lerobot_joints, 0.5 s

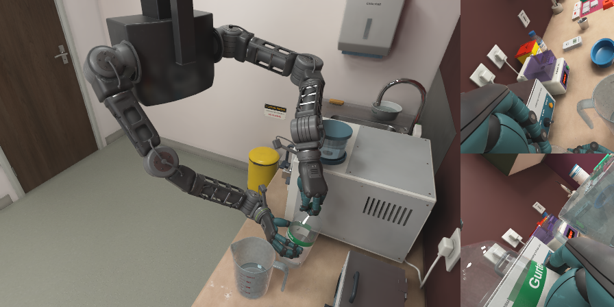R joints 35 -2 -80 45 118 69 28, 630 19 108, 90 44 -5, 44 -90 4, 73, tips 14 3 125, 20 93 128, 4 89 125, -13 90 121. L joints 78 26 -91 83 59 -49 34, 629 11 241, 2 0 -100, -83 55 -2, 0, tips 13 -50 119, 23 -45 122, 5 -56 124, -10 -43 56. Torso joints 542. Base. Camera 923 -544 826, -61 56 -56, 67 74 1
{"right_j1.pos": 34.6, "right_j2.pos": -1.9, "right_j3.pos": -80.0, "right_j4.pos": 45.2, "right_j5.pos": 118.2, "right_j6.pos": 69.4, "right_j7.pos": 27.7, "right_grip.pos": 76, "right_thumb_x.pos": 13.8, "right_thumb_y.pos": 2.6, "right_thumb_z.pos": 125.5, "right_index_x.pos": 20.3, "right_index_y.pos": 92.7, "right_index_z.pos": 127.6, "right_middle_x.pos": 4.1, "right_middle_y.pos": 89.3, "right_middle_z.pos": 125.3, "right_ring_x.pos": -12.7, "right_ring_y.pos": 90.5, "right_ring_z.pos": 121.3, "left_j1.pos": 77.5, "left_j2.pos": 25.8, "left_j3.pos": -91.3, "left_j4.pos": 83.3, "left_j5.pos": 59.1, "left_j6.pos": -48.8, "left_j7.pos": 33.6, "left_grip.pos": 0, "left_thumb_x.pos": 12.7, "left_thumb_y.pos": -50.0, "left_thumb_z.pos": 118.7, "left_index_x.pos": 23.1, "left_index_y.pos": -44.8, "left_index_z.pos": 122.0, "left_middle_x.pos": 4.8, "left_middle_y.pos": -55.5, "left_middle_z.pos": 124.0, "left_ring_x.pos": -10.0, "left_ring_y.pos": -42.6, "left_ring_z.pos": 56.1, "t1.pos": 541.9, "forward.pos": 0.0, "left.pos": 0.0, "turn_left.pos": 0.0}

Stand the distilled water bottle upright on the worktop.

{"right_j1.pos": 34.6, "right_j2.pos": -1.9, "right_j3.pos": -79.7, "right_j4.pos": 45.4, "right_j5.pos": 118.5, "right_j6.pos": 69.2, "right_j7.pos": 28.2, "right_grip.pos": 61, "right_thumb_x.pos": 21.4, "right_thumb_y.pos": 36.5, "right_thumb_z.pos": 123.3, "right_index_x.pos": 20.2, "right_index_y.pos": 84.1, "right_index_z.pos": 128.5, "right_middle_x.pos": 4.4, "right_middle_y.pos": 77.4, "right_middle_z.pos": 124.1, "right_ring_x.pos": -12.1, "right_ring_y.pos": 84.7, "right_ring_z.pos": 121.6, "left_j1.pos": 79.0, "left_j2.pos": 24.9, "left_j3.pos": -90.2, "left_j4.pos": 83.4, "left_j5.pos": 59.3, "left_j6.pos": -51.6, "left_j7.pos": 35.5, "left_grip.pos": 29, "left_thumb_x.pos": 14.2, "left_thumb_y.pos": -20.5, "left_thumb_z.pos": 123.6, "left_index_x.pos": 25.9, "left_index_y.pos": -73.6, "left_index_z.pos": 126.8, "left_middle_x.pos": 5.2, "left_middle_y.pos": -75.3, "left_middle_z.pos": 126.1, "left_ring_x.pos": -10.0, "left_ring_y.pos": -40.9, "left_ring_z.pos": 62.7, "t1.pos": 542.1, "forward.pos": 0.0, "left.pos": 0.0, "turn_left.pos": 0.0}
